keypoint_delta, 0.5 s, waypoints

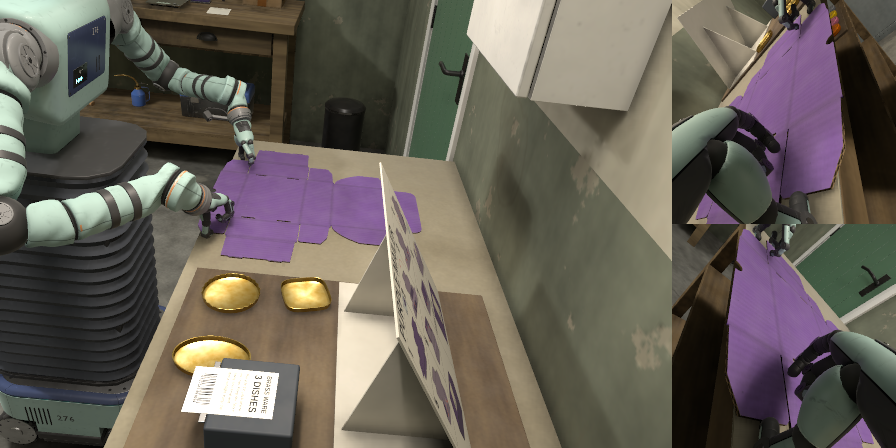R -187 654 999, 16 98 13, 50 -20 84, 29, tips 12 11 91, 13 68 92, 5 37 62. L -174 654 1323, 15 98 -14, -44 19 87, 28, tips 13 -11 91, 13 -68 92, 5 -36 63. Base. Camera 657, 5 53 85, 99 -10 0

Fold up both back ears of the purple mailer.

R590480489502499506498501498t501500500i500500500m500500500 L580480511499500498501500498t501500500i500500500m500500500 B500500500
